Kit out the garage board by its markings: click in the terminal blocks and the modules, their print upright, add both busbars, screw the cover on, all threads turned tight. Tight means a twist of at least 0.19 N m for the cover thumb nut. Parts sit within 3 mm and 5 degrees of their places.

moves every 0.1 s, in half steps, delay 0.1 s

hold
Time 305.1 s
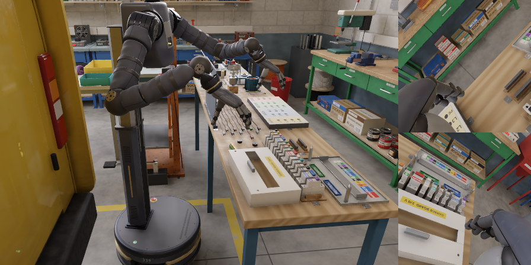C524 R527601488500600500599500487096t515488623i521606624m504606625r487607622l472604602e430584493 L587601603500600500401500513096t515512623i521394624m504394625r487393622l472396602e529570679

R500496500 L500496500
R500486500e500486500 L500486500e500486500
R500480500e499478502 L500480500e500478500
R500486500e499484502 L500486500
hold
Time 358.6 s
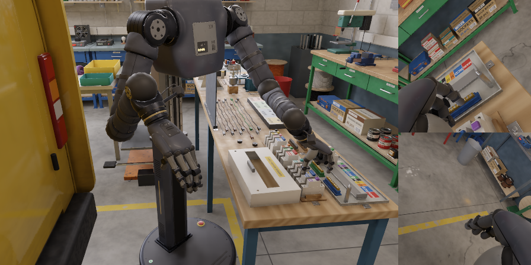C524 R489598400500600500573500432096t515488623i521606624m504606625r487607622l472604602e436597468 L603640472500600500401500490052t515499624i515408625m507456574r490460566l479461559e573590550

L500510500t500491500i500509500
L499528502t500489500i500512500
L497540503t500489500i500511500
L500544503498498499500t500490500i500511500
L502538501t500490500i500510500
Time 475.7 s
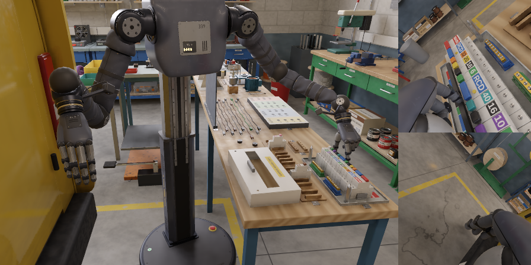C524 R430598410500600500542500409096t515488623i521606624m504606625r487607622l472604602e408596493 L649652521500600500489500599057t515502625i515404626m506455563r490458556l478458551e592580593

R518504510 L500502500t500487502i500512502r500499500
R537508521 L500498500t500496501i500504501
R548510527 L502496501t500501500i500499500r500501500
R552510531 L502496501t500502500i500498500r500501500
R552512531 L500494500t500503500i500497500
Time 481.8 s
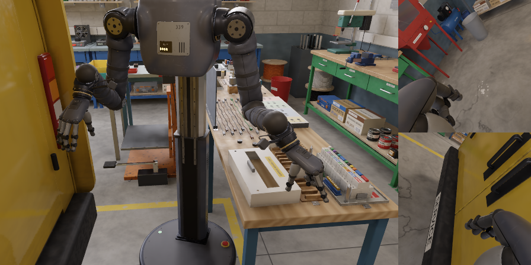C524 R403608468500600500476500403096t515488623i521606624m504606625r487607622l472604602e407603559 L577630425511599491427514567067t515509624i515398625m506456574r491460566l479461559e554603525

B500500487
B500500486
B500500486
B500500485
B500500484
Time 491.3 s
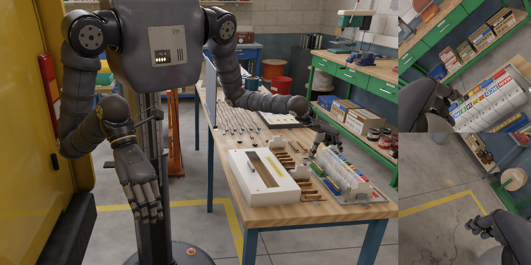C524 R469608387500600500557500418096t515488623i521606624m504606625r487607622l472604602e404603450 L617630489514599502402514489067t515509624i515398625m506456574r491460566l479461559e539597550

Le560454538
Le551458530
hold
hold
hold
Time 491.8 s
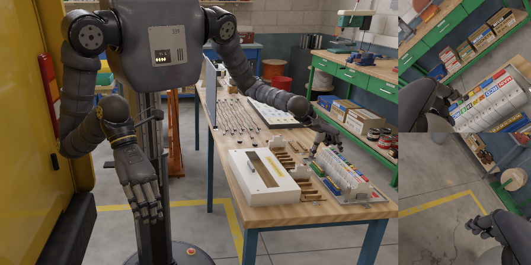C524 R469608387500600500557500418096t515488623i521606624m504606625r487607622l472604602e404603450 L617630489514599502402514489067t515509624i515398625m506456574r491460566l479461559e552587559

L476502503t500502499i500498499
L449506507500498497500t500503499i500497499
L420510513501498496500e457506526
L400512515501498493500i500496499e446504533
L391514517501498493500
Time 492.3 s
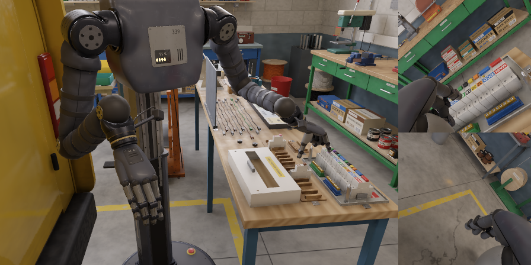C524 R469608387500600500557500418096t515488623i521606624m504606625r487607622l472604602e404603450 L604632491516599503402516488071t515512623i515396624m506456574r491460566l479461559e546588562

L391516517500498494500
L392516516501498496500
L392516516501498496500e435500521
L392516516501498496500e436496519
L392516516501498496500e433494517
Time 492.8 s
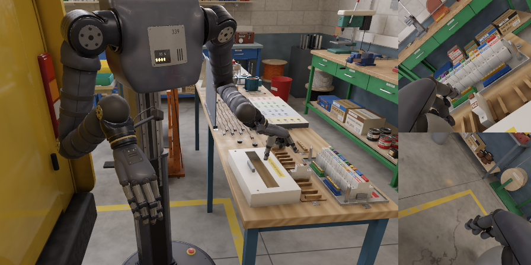C524 R469608387500600500557500418096t515488623i521606624m504606625r487607622l472604602e404603450 L574636495522598503403522486072t515512623i515395624m506456574r491460566l479461559e527589569

L392514516500498494500e433492514
L395514515500498494500e437490512
L416512512501498496500
L444510507
L472506505
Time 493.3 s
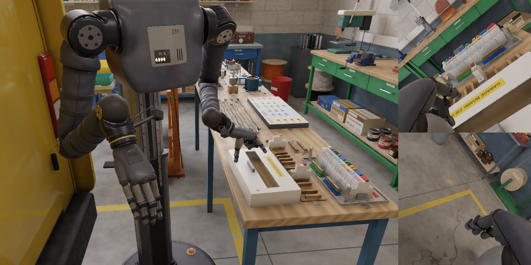C524 R469608387500600500557500418096t515488623i521606624m504606625r487607622l472604602e404603450 L548639499526596504405527485072t515512623i515395624m506456574r491460566l479461559e510586573

L493502502500500500500
hold
hold
hold
hold
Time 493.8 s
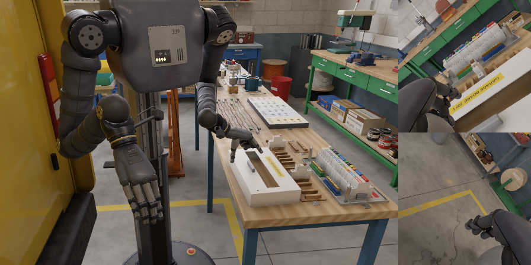C524 R469608387500600500557500418096t515488623i521606624m504606625r487607622l472604602e404603450 L546640499526596504405527485072t515512623i515395624m506456574r491460566l479461559e507586573

Li501500500m500500502
Li503500500m499498515
Li506499500m499486536
Li507499500m500455546
Li506500500m501442534
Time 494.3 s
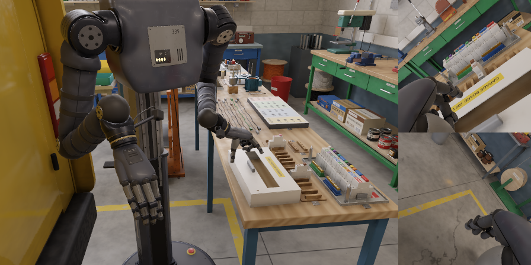C524 R469608387500600500557500418096t515488623i521606624m504606625r487607622l472604602e404603450 L546640499526596504405527485075t515512623i519394624m505451601r491460566l479461559e507586573

Lm501453514
Lm501476501
hold
hold
Lm500499500
hold
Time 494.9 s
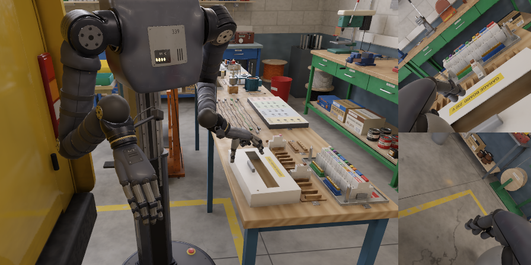C524 R469608387500600500557500418096t515488623i521606624m504606625r487607622l472604602e404603450 L546640499526596504405527485096t515512623i524395624m506394625r491460566l479461559e508586573

hold
L498520499t500492501i500506501m500504500
L498540499t500484501i500517501m500512500
L500548497t500485501i500516501m500512500
L498546496t500487500i500514500m500512500
L497534497t500487500i500513500m500512500
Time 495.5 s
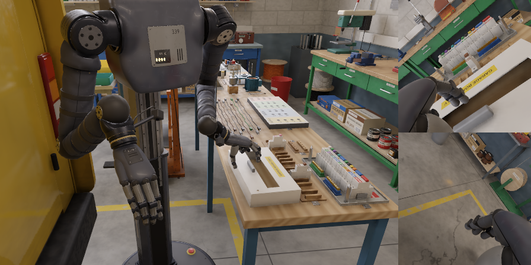C524 R469608387500600500557500418096t515488623i521606624m504606625r487607622l472604602e404603450 L546648499527596504405527485074t515497624i524411625m506405625r491460566l479461559e507587571

L500522500502502501500t500493500i500507500m500512500
L500510500t500493500i500506500m500512500
L502502501500500500500t501493500i499503500m500501500
Lt501479498i499510500m500504499r500499498l500499498
Lt502466493i498516498m500510497r500500497l501500497
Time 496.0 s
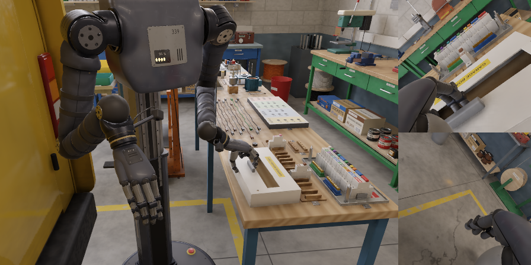C524 R469608387500600500557500418096t515488623i521606624m504606625r487607622l472604602e404603450 L545652499526596504405526485056t515490624i524419625m506418625r491460566l479461559e507588570

Lt503464491i498519497m500514496l501500497
L500500500t503463490i498522496m499516496r500500497l501499497
L500496500m499517496r499500497l501500498
L500478500l500500498e506498505
L500454500t504465491m500516496r500500497l500500498e505494510
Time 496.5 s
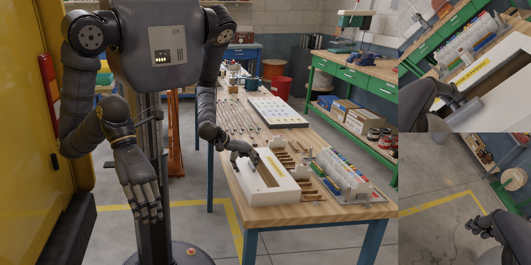C524 R469608387500600500557500418096t515488623i521606624m504606625r487607622l472604602e404603450 L545652499525597504405526485053t514486624i523419626m506418625r490460561l479460555e507588570

L501424498t503467492i499520497m500515497l500500498e501488514
L510404501t503470493i499519497m500513497r500499497l500499498e503486515
L536410501t503472494i499518497m500512497l500499498e519492511
L564430502t503474495i498516498m499511498
L588458502500502497500t502475496m499510498r500499499l500499499
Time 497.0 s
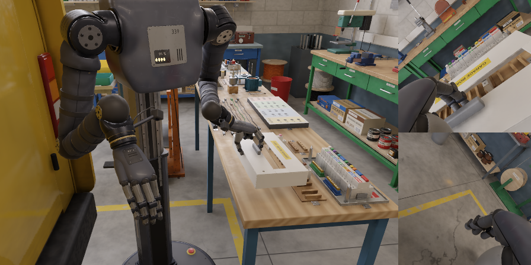C524 R469608387500600500557500418096t515488623i521606624m504606625r487607622l472604602e404603450 L551631499525597504404526485053t514487624i524419626m507418625r490459557l479460552e510586574

L602482501t503476496i499515498
L605492500501502498500t502476496m500509498r500499499l500499499e567498499
L604492502t503472495i499516498m500510498r499499499e569494499
L604492502500502497500t503467493i498518497m500513497r499498499e564490499
L604494502t504463491i498520496m499515496e558490497
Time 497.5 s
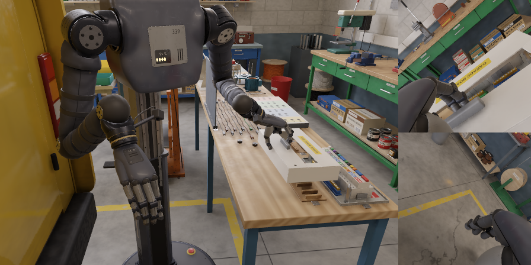C524 R470608387500600500557500418096t515488623i521606624m504606625r487607622l472604602e404603450 L579627499525597504404525487054t515488624i524419626m506419625r490458556l478458551e526585574

L602492503500502497500i498521496e556490496
L604492502500504497500e556488493
L602492501t504464491i498520496e555486491
L601494502t503466492i498519497m500513497e553486487
L601502502501502496500t503467492i499518497m500512497e550488485
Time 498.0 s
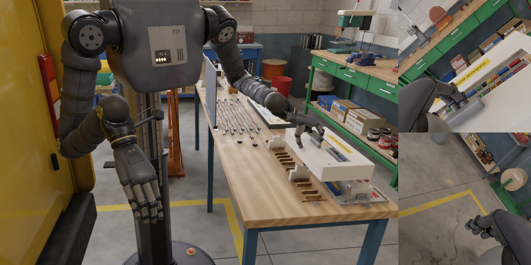C524 R470608387500600500557500418096t515488623i521606624m504606625r487607622l472604602e404603450 L608626500525597503404525489053t515487624i524420626m506419625r490457556l478458551e542582573

L595516502t503469493e542494481
L570546502500502497500t503470493i499517497m500511497e522508477
L541570501t503471494e504520474
L516570500t503472495i498516498m499510498e493522478
L500550500e489518482
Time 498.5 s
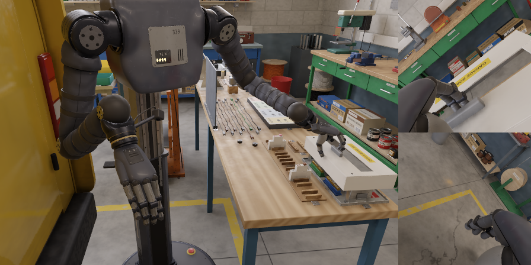C524 R470608387500600500557500418096t515488623i521606624m504606625r487607622l472604602e404603450 L627638501525597503404525491053t515487624i524420626m507419625r490457556l478458551e551582567

L493526499e491510492
hold
Lt503470494i499517497m500511497
Lt503469493m500512497
Lt503468493i499518497
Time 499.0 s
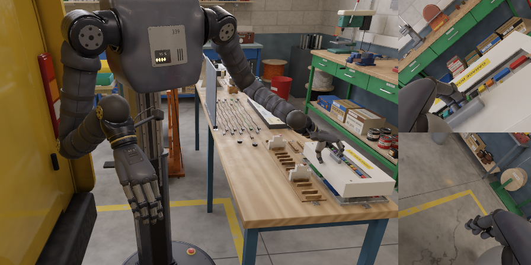C524 R469608387500600500557500418096t515488623i521606624m504606625r487607622l472604602e404603450 L627643500526597503404526491053t515487624i524419626m506419625r490457556l478458551e550584565

Lt503467493m500513497
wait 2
L499494502500500497500t503469493m499512497
hold
L498496499
Lt503470494i498517497m500511497
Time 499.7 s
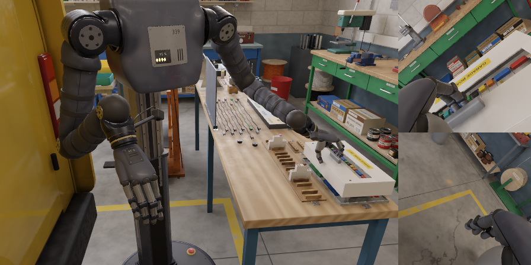C524 R470608387500600500557500418096t515488623i521606624m504606625r487607622l472604602e404603450 L627643500526597503404526491053t515487624i524420626m506419625r490457556l478458551e550584565

L498500499
L498504499503498497500
L497506497503496497500
L497506497
L498508499
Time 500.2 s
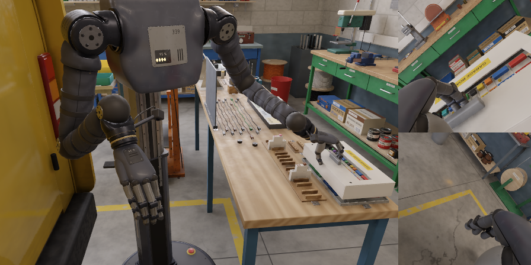C524 R470608387500600500557500418096t515488623i521606624m504606625r487607622l472604602e404603450 L627645500526596504404527489053t515487624i524420626m507419625r490457556l478458551e549585563

L497508500
L499508502
L500508500
L498508499
L498506499
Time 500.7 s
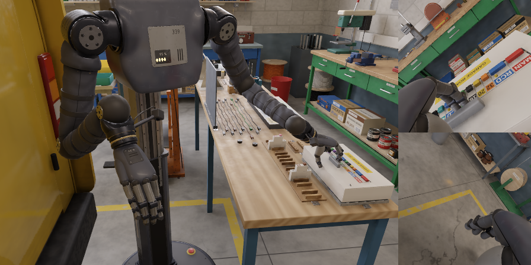C524 R470608387500600500557500418096t515488623i521606624m504606625r487607622l472604602e404603450 L627648500526596504404527489053t515487624i524420626m507419625r490457556l478458551e548587562

L497506500
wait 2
Lt503469493m499512497
L500502500
hold
L500502500502500501500t503477496i499513498m500509498
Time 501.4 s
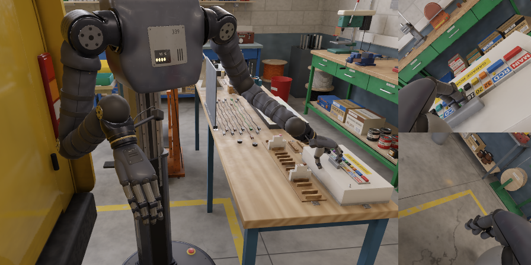C524 R469608387500600500557500418096t515488623i521606624m504606625r487607622l472604602e404603450 L627649500527596504404527489053t514487624i524419626m506418625r490457556l478458551e548587561

L500500500t501494500i500504500m500503500
L498496499t500501500i500499500m500499500
L497494500t500502500i500498500m500498500
L500494500t500503500i500497500m500497500
L500490500t500505500i500496500m500496500
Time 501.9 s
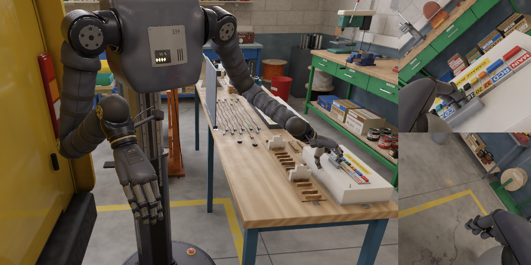C524 R470608387500600500557500418096t515488623i521606624m504606625r487607622l472604602e404603450 L626649500526597505404526489057t515489624i524417626m506416625r490457556l478458551e548587561

L500484500t500507500i500495500m500496500r500501502l500501501
L499468502t500504500i500498500m500498500r500502506l501502505
L494454508t500501500r500501504l500502504e508478525
L477456533499502502500r500501506l501501506
L458466559498504506500r500501505
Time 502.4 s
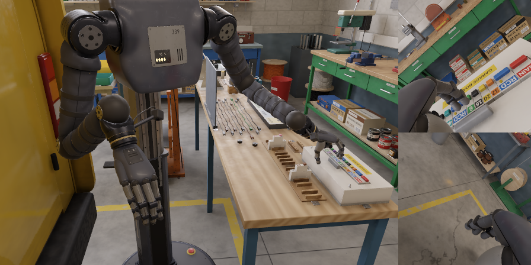C524 R469608387500600500557500418096t515488623i521606624m504606625r487607622l472604602e404603450 L626642500526596505404526489068t515495624i524413626m506412625r490459560l478460554e549584564

L445484574499504507500t500499500l501500504
L442498580500506506500e456448573
L441508581499506507500r500500501e452444569
L442508580501506508500e448442561
L442508580501504508500e443442554
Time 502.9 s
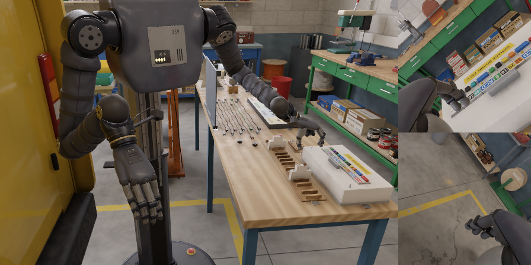C524 R469608387500600500557500418096t515488623i521606624m504606625r487607622l472604602e404603450 L611638520521598502402521494067t515494624i524413626m506412625r490460565l479461559e539571584

L440508580499504507500e434446546
L440506580499506507500e410462534
L441506581501506508500e390476521
L441508581500504506500e384482509
L441508578500504506500e370496489
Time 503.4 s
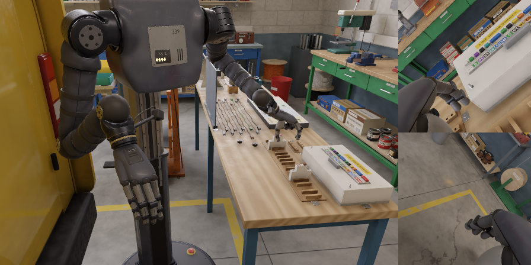C524 R469608387500600500557500418096t515488623i521606624m504606625r487607622l472604602e404603450 L595640542513599501401513499066t515494624i524413626m506412625r490460566l479461559e517558595

L441508578501506508500e361510468
L441508578499506507500e372512456
L440508580499506507500e394508454
L442512577501506508500e419502460
L450528568501506508500e454502474
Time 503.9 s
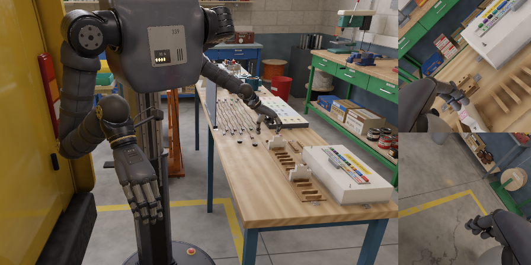C524 R469608387500600500557500418096t515488623i521606624m504606625r487607622l472604602e404603450 L578642564507600500400507504066t515494624i524413626m506413625r490460566l479460559e483559587

L462544554499506507500e486504488
L480548530500506506500e507510498
L495542509500504506500e516514500
L500524500500502503500e513510500
hold
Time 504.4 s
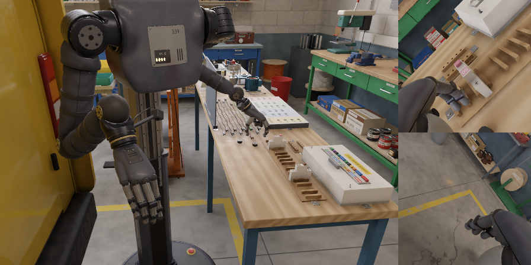C524 R469608387500600500557500418096t515488623i521606624m504606625r487607622l472604602e404603450 L569652576501600500400501508066t515494624i524413626m506413625r490460566l479460559e479561584

hold
hold
L500516500t500495500i500504500m500505500
L500534500t500488500i500511500m500512500
L500544500i500511500m500512500
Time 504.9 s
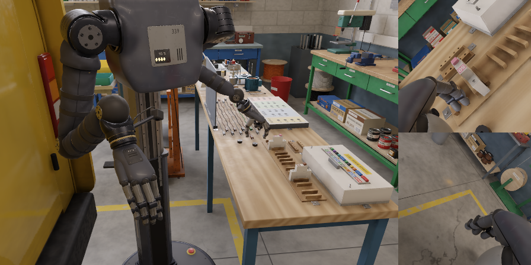C524 R469608387500600500557500418096t515488623i521606624m504606625r487607622l472604602e404603450 L569654575501600500400500508065t515493624i524414626m506413625r490460566l479460559e480561584

L500542500t500489500i500512500m500512500
L500530500t500490500i500513500m500512500
L500518500t500491500i500513500m500512500
Lt500490500i500507500m500506500
L500502500t500494500i500505500m500505500
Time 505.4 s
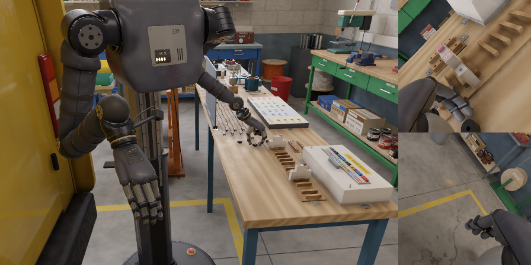C524 R469608387500600500557500418096t515488623i521606624m504606625r487607622l472604602e404603450 L569664575500600500400500508028t515476625i524433626m506433626r490460566l479460559e483566583

Lt501495499i499505499m500504499
Lt501489497i499508498m500508497r500500498l500500498
L499498502t502481493i498510496m499511495r500500497
L500480500t502480493l501500497
L501458498500498500500t501480493i498510497m499512496r500500497
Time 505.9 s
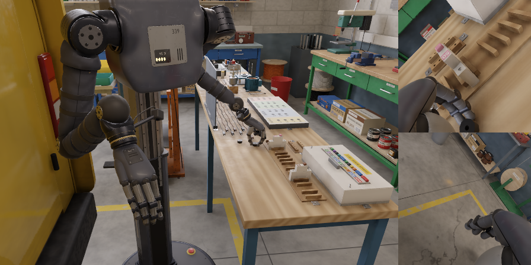C524 R469608387500600500557500418096t515488623i521606624m504606625r487607622l472604602e404603450 L569664576500600500400500508017t515471624i524440625m506438625r490460564l479460558e483566583

L507434495t500487496i499507498m500509497r500500497l501499498
L518418489500496500500i499508498l500500498
L532420478500488500500r500500497l500500498
L549434468499480502500i499507498m500508497l500500498e498540472
L564456460499474502500t500484496i499507498m500509497r500499497l500499498e521566463
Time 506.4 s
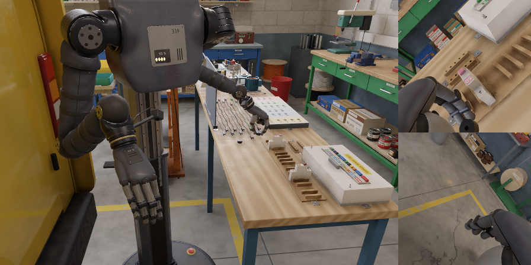C524 R469608387500600500557500418096t515488623i521606624m504606625r487607622l472604602e404603450 L573646573500600500400500503017t515471624i524440625m506438626r490460560l479460555e477564581

L574474453500470500500e544580458
L581486448500468500500t500485496m500509496r500499498l500499498e562586453
L582492447503470500500t500486496i499506498r500499498e575586446
L584496445503470500500t500487496m500508496e587570456
L582496444500470500500e599542482
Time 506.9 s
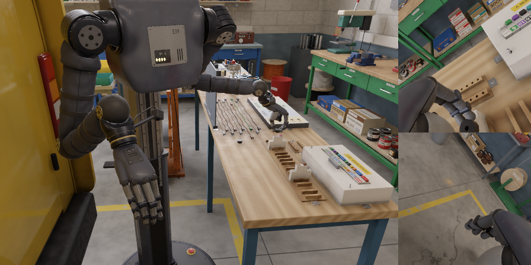C524 R469608387500600500557500418096t515488623i521606624m504606625r487607622l472604602e404603450 L593639560500600500403500476017t515471624i524440625m507438626r490459557l478459552e490585569

L584496445500472500500t500488497i499505499m499507497r500498499l500499499e609524496
L582496447500472500500t501486496m499508497e606530475
L581496448500470500500t501484496i499506498m499509497e599536445
L574500450500472500500t501485496e589532436
L550512463500482500500t501486497m500508497
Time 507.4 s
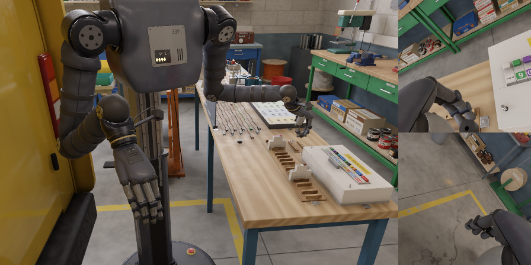C524 R469608387500600500557500418096t515488623i521606624m504606625r487607622l472604602e404603450 L616638546500600500414500450017t515471624i524440626m506438626r490457555l478458550e519595561

L524524481500492500500t501488497i499505499
L507518495i499504499
L502506501501500498500t501489497m499507497
L499500502t500490497m499506497
Lt500491498i499503499
